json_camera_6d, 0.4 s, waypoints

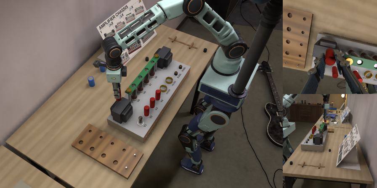R -113 -9 1254, 1 61 79, 4 -79 61, 26. Base. Camera 2040, 0 -62 -79
{"arm": {"position": [-0.113, -0.009, 1.254], "rotation": [-0.999, -0.027, 0.031, 0.040, -0.791, 0.610], "gripper": 0.026}, "base": [0.000, 0.000, 0.000]}

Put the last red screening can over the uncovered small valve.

{"arm": {"position": [-0.025, 0.048, 1.231], "rotation": [-0.998, 0.054, -0.029, -0.061, -0.789, 0.612], "gripper": 0.019}, "base": [0.000, 0.000, 0.000]}
